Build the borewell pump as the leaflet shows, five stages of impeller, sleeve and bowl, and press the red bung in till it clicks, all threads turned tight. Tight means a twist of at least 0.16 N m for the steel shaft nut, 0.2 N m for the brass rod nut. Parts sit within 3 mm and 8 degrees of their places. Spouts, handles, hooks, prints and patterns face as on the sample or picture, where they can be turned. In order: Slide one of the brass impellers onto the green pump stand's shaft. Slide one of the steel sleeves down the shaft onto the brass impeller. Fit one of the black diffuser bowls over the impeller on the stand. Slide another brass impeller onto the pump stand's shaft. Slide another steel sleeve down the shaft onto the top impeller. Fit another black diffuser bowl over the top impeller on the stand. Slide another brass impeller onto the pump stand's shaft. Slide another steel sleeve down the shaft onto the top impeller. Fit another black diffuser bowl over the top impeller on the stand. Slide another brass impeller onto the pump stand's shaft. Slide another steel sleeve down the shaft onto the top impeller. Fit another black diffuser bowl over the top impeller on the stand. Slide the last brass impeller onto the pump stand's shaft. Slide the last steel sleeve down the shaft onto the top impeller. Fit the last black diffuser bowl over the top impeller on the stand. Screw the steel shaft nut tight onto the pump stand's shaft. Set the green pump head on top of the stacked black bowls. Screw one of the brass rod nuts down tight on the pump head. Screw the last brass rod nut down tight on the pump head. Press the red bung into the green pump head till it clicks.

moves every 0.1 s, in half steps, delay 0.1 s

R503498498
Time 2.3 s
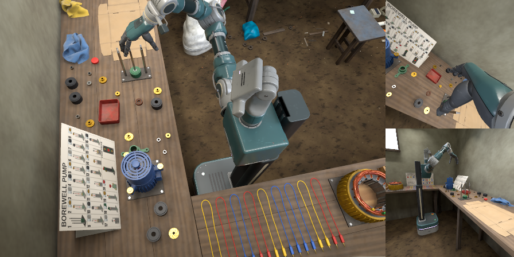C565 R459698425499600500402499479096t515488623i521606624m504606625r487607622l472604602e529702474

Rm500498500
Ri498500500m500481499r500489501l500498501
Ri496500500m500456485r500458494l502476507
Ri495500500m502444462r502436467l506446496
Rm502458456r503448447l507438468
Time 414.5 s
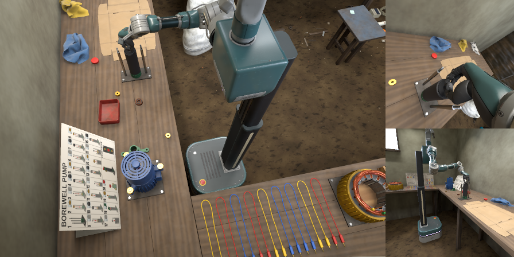C565 R430758481500600500426500568015t510532624i525560625m505564625r490543556l478542551e527723494

Rt514529488
hold
hold
R505498504502514499500t516529487i496488495
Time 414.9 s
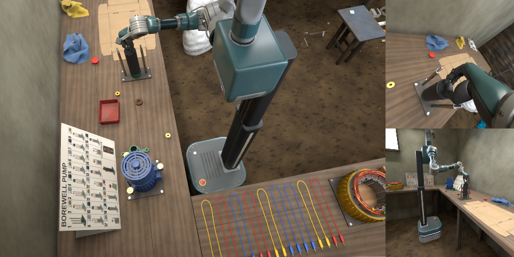C565 R430757481499600499428500570015t510532624i525560625m505564625r490543556l478542551e527723493

R505498504502524499500
R505498504502528499500
R506498506502526499500
R510498505501518497500t494519491i498490496m501484493
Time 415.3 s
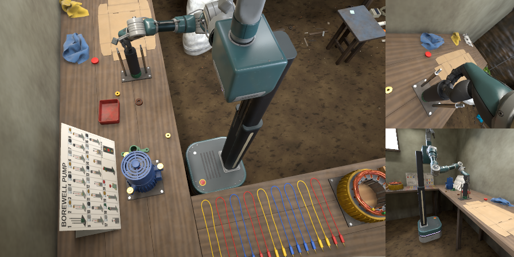C565 R429758482499600500440499580000t528551617i523557624m505560624r490543556l478542551e523726490

Rt491508497
Ri499490497
Rt490507497i499489496m499489495
Rt493507497
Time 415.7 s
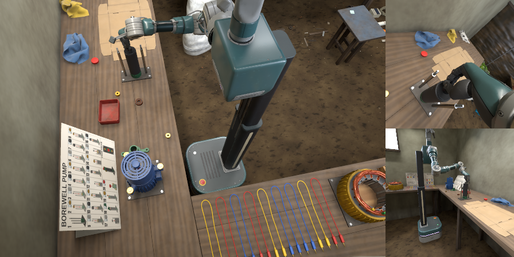C565 R429757483499600500443500582000t529553617i523557624m506559624r490543556l478542551e523726490

R512500493t492499501i499494498m499493497r500499502l501499502
R509500492t490484506i500504500m500503500r500499504
Rt489473507i500511501m500509501r500498508l501497507
Rt487470508i501511501m500510501r500499505l500498504
Rt485468507m500509501
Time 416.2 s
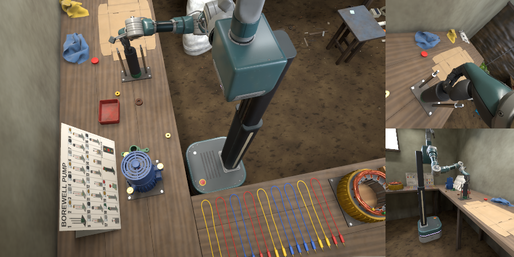C565 R430756482499600500443500582012t525539621i524566625m506566625r490540562l479539556e522727489

Rt483474503m500503500r500500502l500500502
Rt493493500i500501500
Rt500504500r500500502
Rt504508500m500499500r500500502l500500502
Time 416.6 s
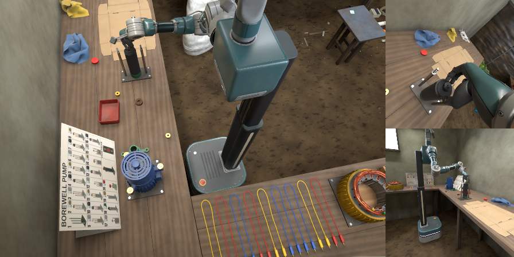C565 R431758482500600500443500582036t511519624i524569625m506570625r490540564l478539558e522727489

R502498496
hold
Rl501500500
hold
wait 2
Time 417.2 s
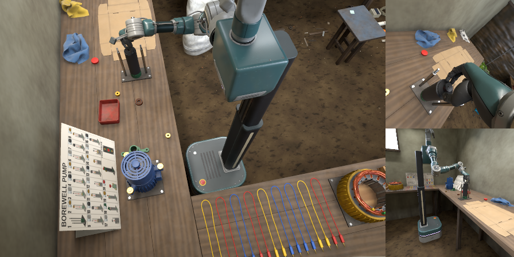C565 R430757482500600500443500582030t515524624i524569625m506569625r490540566l479539559e522727489

hold
R502496499
hold
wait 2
R503500498500460500500t501503500i500499500e531470535
